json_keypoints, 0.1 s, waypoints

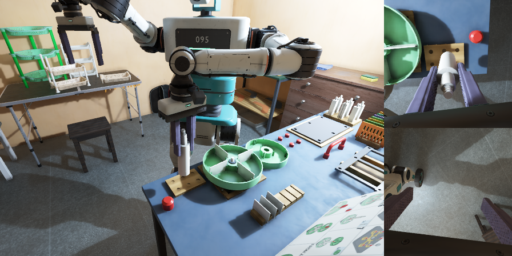R 183 -487 341, 0 0 -100, 0 -100 0, 128. L 454 1 159, 1 0 -100, 75 -67 1, 36. Base. Camera 927 127 517, -85 -18 -50, -21 98 0
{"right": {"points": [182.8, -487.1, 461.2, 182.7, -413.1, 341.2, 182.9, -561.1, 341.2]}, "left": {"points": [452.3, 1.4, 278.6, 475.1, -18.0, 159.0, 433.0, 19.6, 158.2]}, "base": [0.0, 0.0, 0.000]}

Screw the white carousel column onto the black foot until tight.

{"right": {"points": [183.0, -487.6, 460.6, 182.9, -413.8, 340.5, 183.1, -561.8, 340.7]}, "left": {"points": [416.2, 64.6, 299.5, 434.3, 49.8, 179.5, 398.4, 79.8, 179.5]}}
